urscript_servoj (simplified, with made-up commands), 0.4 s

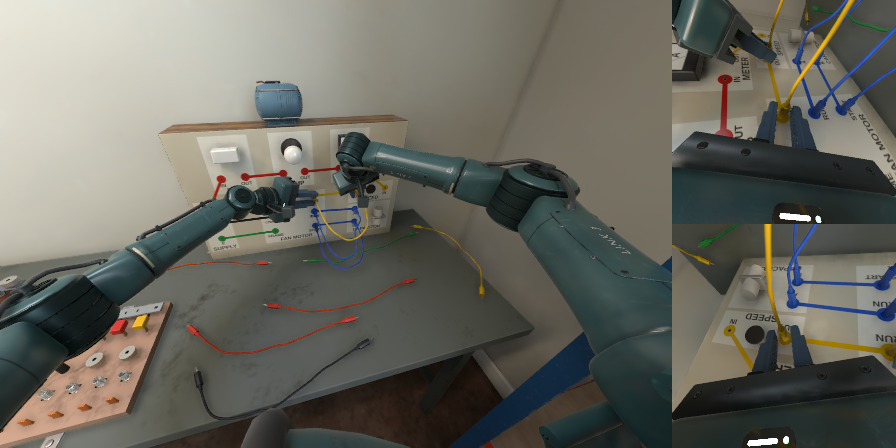R joints 92 30 -89 74 -127 79 -140, 680 -226 192, 59 -27 -76, -1 94 -34, 19. L joints 74 10 -72 54 114 -28 32, 682 -91 187, 45 -84 -30, 0 33 -94, 19. Torso joints 330. Base. Head -14 35. Camera 115 -21 496, 79 -20 -57, -24 -97 0
right: servoj([1.6069, 0.5182, -1.5468, 1.2893, -2.2142, 1.3703, -2.4439])
right: rq_move(210)
left: servoj([1.2879, 0.1807, -1.2624, 0.9445, 1.9981, -0.4900, 0.5616])
left: rq_move(210)
set_torso([0.330])
set_base([0.000, 0.000, 0.0000])
set_head([-0.2440, 0.6120])

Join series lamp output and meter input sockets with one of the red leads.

right: servoj([1.6250, 0.5711, -1.5435, 1.4225, -2.2106, 1.4317, -2.3877])
left: servoj([1.3045, 0.2921, -1.3494, 1.1476, 1.9250, -0.4057, 0.7315])
set_head([-0.2465, 0.6114])
